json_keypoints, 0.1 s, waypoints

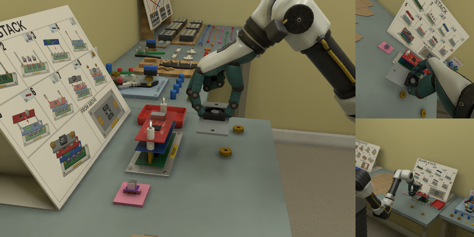R 539 -277 112, 1 0 -100, 99 -15 1, 35, tips 15 20 124, 24 70 125, 6 70 125, -10 42 57, -22 41 51. Base. Camera 613 376 372, -1 -92 -40, -100 -1 3
{"arm": {"points": [538.2, -276.3, 231.6, 511.8, -272.5, 111.4, 566.1, -280.8, 111.8], "thumb": [15.1, 20.0, 124.4], "index": [23.9, 69.9, 125.5], "middle": [6.5, 70.1, 125.2], "ring": [-9.8, 41.8, 56.6], "little": [-21.9, 41.4, 50.7]}, "base": [0.0, 0.0, 0.000]}

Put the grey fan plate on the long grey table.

{"arm": {"points": [499.1, -266.9, 201.6, 478.7, -263.8, 81.6, 519.1, -270.0, 81.6], "thumb": [16.3, 38.2, 120.2], "index": [22.9, 61.2, 123.5], "middle": [5.5, 61.4, 122.5], "ring": [-9.8, 41.7, 56.7], "little": [-21.6, 41.5, 50.6]}, "base": [-0.1, 0.6, 0.000]}
